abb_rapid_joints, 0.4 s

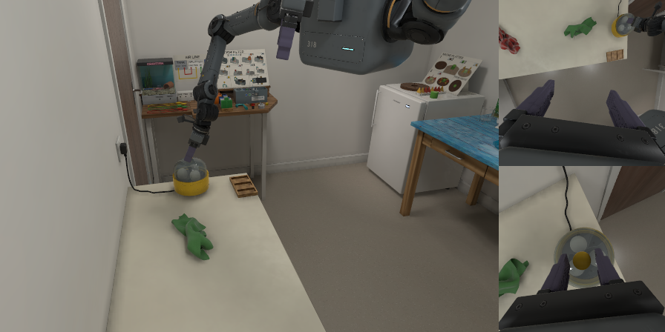R joints 19 80 -73 108 -21 -42 -46, 323 -494 158, 32 -27 -91, -64 -77 0, 46. L joints 129 33 -89 129 -70 36 -25, 320 41 643, 1 -23 -97, -68 -71 16, 94. Torso joints 765. Base. Camera 927 675 760, -55 -70 -45, -78 62 -1
T_ROB_R: MoveAbsJ [18.9,79.9,-72.6,107.6,-20.5,-42.5,-46.1], vmax, fine, tool0;
T_ROB_R: g_MoveTo 46.4;
T_ROB_L: MoveAbsJ [128.8,32.7,-88.6,128.6,-69.8,35.8,-25.1], vmax, fine, tool0;
T_ROB_L: g_MoveTo 94.0;
Set_torso [765.2];
Set_base [0.0,0.0,0.0];

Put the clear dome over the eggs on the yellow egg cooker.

T_ROB_R: MoveAbsJ [19.4,81.9,-71.8,110.8,-23.1,-43.4,-43.6], vmax, fine, tool0;
T_ROB_R: g_MoveTo 93.5;
Set_base [-0.1,0.0,0.0];
